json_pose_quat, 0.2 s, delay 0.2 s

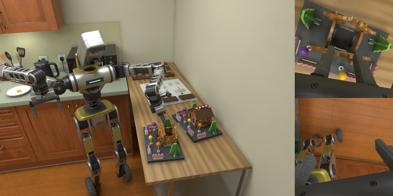R 288 -319 302, 0 0 -100, 0 -100 0, 110. L 540 245 178, 12 27 -96, 95 -31 3, 36. Base. Camera 1355 -323 914, -75 43 -51, 51 86 -3
{"right": {"position": [0.288, -0.319, 0.302], "rotation": [0.000, -1.000, 0.000, 0.000], "gripper": 0.110}, "left": {"position": [0.540, 0.245, 0.178], "rotation": [0.073, -0.799, -0.583, -0.129], "gripper": 0.036}, "base": [0.000, 0.000, 0.000]}

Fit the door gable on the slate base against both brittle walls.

{"left": {"gripper": 0.029}}
